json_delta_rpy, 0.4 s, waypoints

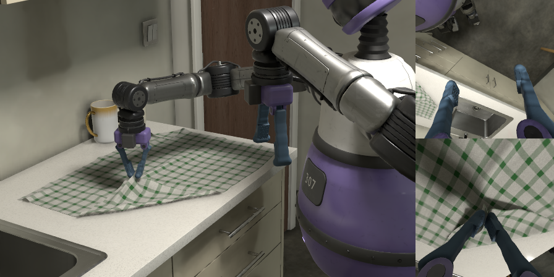R 516 -365 55, 0 0 -100, -91 41 0, 2. L 340 232 328, 0 0 -100, 0 100 0, 100. Camera 698 1293 763, -21 -91 -35, -97 23 -2

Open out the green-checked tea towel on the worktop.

{"right": {"position": {"x": -11.0, "y": 109.0, "z": 45.3}, "rotation": {"roll": 0.2, "pitch": 0.0, "yaw": -3.5}, "grip": 0.00}, "left": {"position": {"x": 0.1, "y": -0.1, "z": 0.0}}}
